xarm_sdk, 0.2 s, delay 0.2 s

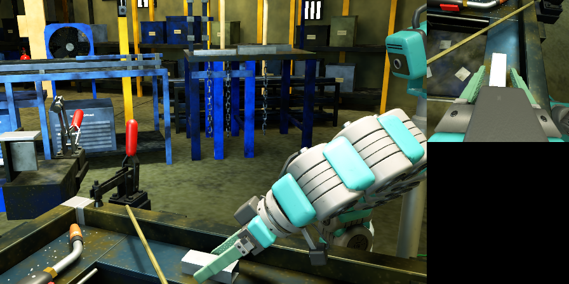R 536 -168 859, 0 -71 -70, -100 -1 0, 57. Camera 1072 67 1235, -88 -38 -28, -39 92 -1
arm.set_servo_cartesian([536.0, -168.0, 859.5, 179.8, -45.4, -89.6])
arm.set_gripper_position(606)

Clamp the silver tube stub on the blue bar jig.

arm.set_servo_cartesian([535.9, -167.6, 859.9, 179.9, -45.1, -89.6])
arm.set_gripper_position(181)
